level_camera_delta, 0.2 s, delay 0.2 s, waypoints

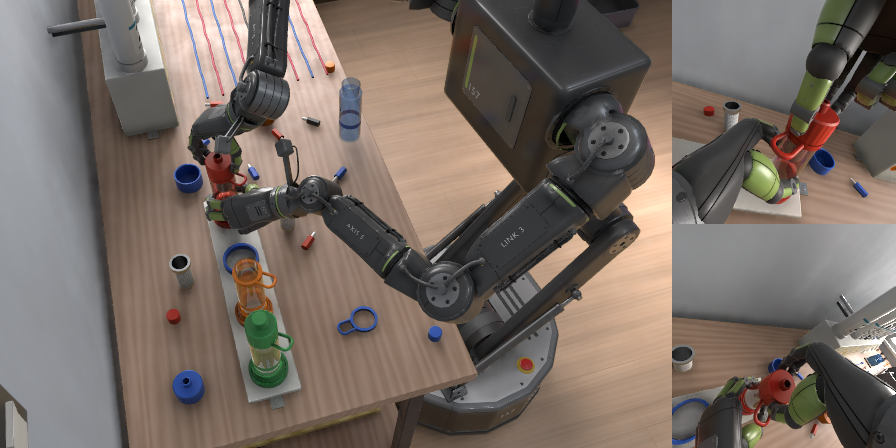R -209 942 819, 0 100 0, -90 0 44, 46, tips 15 16 124, 24 77 125, 5 76 125, -11 42 56, -22 42 51. L -209 1042 818, -48 56 67, 81 0 58, 41, tips 15 -18 124, 24 -74 125, 6 -75 126, -10 -43 56, -22 -42 51. Base. Camera 1120, 0 81 58, 100 0 0

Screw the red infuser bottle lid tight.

R500497500500428500510t500496500i500504500m501505500r500498508l501498505 L500500500499501499486t502476495i499511498m500512496r500500500l500500500 B500500500
